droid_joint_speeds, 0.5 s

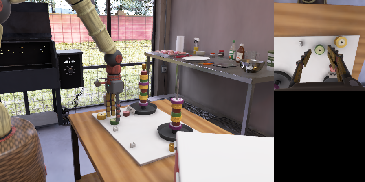R joints -11 18 27 100 0 34 11, 547 106 57, -1 0 -100, 0 100 0, 64. Torso joints 304. Camera 117 -834 487, 49 82 -29, 86 -51 1

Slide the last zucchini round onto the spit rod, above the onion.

[0.00, 0.06, 0.03, -0.02, 0.00, -0.07, 0.00, 0.73, 0.000]
